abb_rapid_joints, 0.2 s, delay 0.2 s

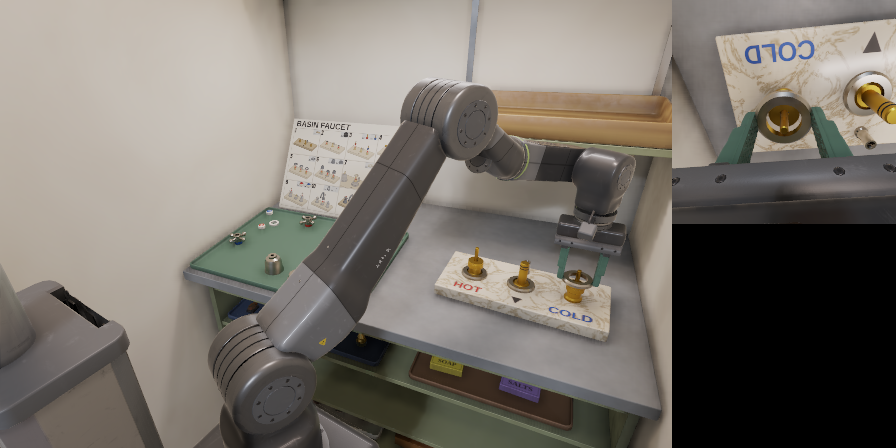R joints 22 55 51 0 74 -27, 643 -313 88, 0 0 -100, -8 100 0, 53. Torso joints 438. Camera -201 -345 609, 70 53 -47, 58 -81 -6
MoveAbsJ [22.4,54.8,50.7,-0.2,74.3,-27.2], vmax, fine, tool0;
g_MoveTo 52.8;
Set_torso [438.2];

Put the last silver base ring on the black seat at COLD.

MoveAbsJ [22.4,55.4,51.5,-0.2,72.9,-27.1], vmax, fine, tool0;
g_MoveTo 46.9;
